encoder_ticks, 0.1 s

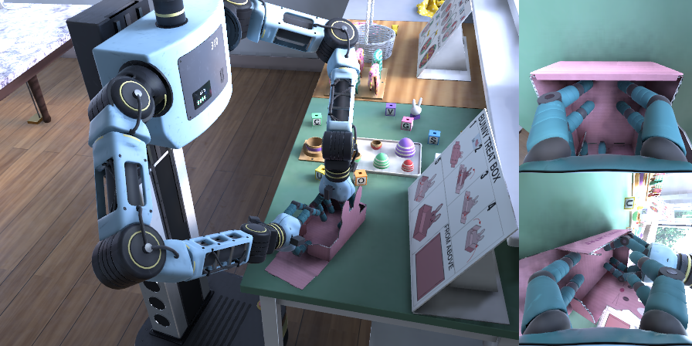R joints 40 53 -95 110 128 -4 -88, 340 -13 794, 22 85 -47, 11 46 88, 66, tips 19 -41 131, 19 41 131, -19 41 131, -19 -41 131. L joints 73 28 -111 99 68 -65 -116, 391 83 757, 0 0 -100, 97 -25 0, 32, tips 18 24 131, 19 -25 131, -19 -24 131, -19 24 131. Torso joints 713. Base. Camera 647 -873 1648, -35 72 -60, 92 39 -7
2505,2656,968,3303,3502,2002,1043,66,19,-41,131,19,41,131,-19,41,131,-19,-41,131,2874,2370,785,3173,2824,1312,726,32,18,24,131,19,-25,131,-19,-24,131,-19,24,131,713,0,0,2048

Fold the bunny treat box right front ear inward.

2372,2732,1113,3323,3524,1920,968,66,18,-41,131,19,41,131,-19,41,131,-19,-41,131,2863,2365,780,3159,2818,1323,724,35,19,25,132,19,-27,132,-19,-28,132,-19,25,132,713,0,0,2048
